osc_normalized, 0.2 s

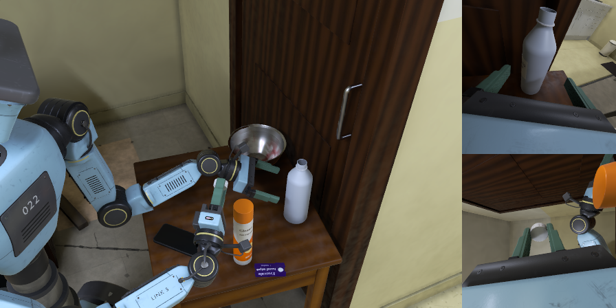R 402 294 978, -16 94 31, -5 30 -95, 32. L 479 513 807, 89 27 -35, 29 -96 -1, 110. Camera 727 -443 1818, -28 69 -67, 93 37 -1

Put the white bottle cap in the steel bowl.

[0.002, -0.002, 0.000, 0.000, 0.000, 0.000, 0.99, -0.139, -0.109, 0.178, -0.007, 0.083, -0.266, -1.00]
